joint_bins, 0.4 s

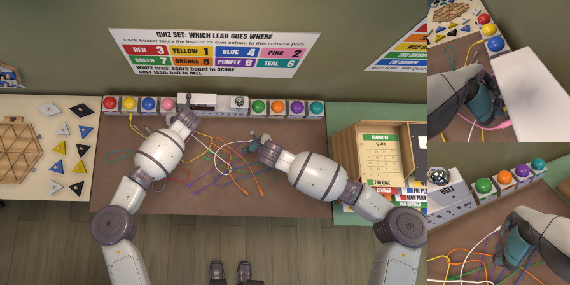R joints 102 30 -99 90 65 -67 127, 791 -12 80, -4 53 -85, 57 -68 -45, 10, tips 24 37 133, 26 80 136, 9 54 92. L joints 97 34 -91 65 61 -75 136, 925 285 52, 29 -34 -90, 1 -93 36, 0, tips 24 -46 133, 27 -71 136, 9 -56 79. Torso joints 493. Base. Camera 550 147 1236, 22 0 -98, 3 -100 1

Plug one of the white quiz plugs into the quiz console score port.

128 128 128 128 128 128 128 22 128 128 128 128 128 128 128 128 128 129 129 128 131 128 127 129 3 128 131 128 128 124 128 128 128 128 128 128 128 128
